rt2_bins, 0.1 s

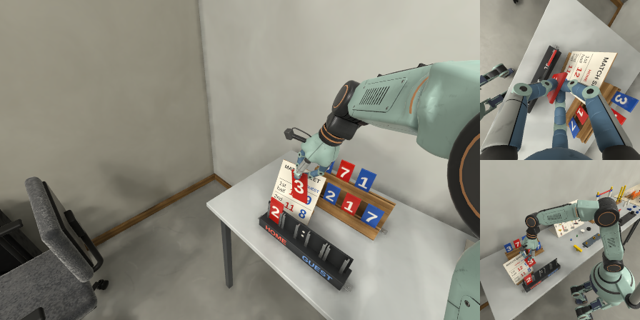R 493 -92 274, 29 19 -94, 51 -86 -1, 3, tips 0 -13 146, 5 4 146, -7 4 145. Base. Camera 66 190 667, 79 -18 -58, -23 -97 0

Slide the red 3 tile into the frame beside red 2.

0 123 134 116 128 128 128 255 128 128 128 128 128 128 128 128 128 128 128 128
